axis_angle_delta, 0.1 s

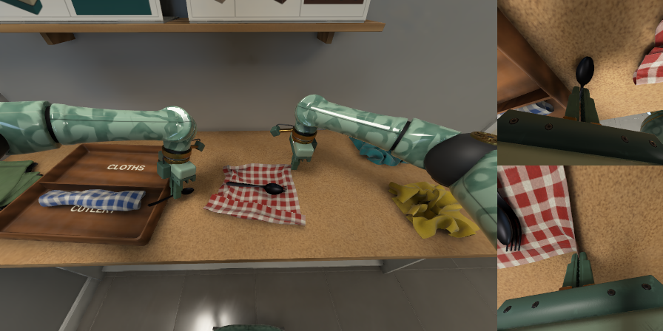R 606 -162 843, 1 1 -100, 100 -1 1, 2. L 479 216 856, -26 24 -94, -68 -74 0, 5. Base. Head 0 46. Camera 194 0 1267, 70 0 -72, 0 -100 0

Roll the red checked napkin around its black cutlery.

right position: 0.0 0.0 0.0; gripper: 0.3
left position: 0.1 -0.1 0.4; rotation: -0.40 -0.81 0.42 0.6
base: 0.0 0.0 0.0
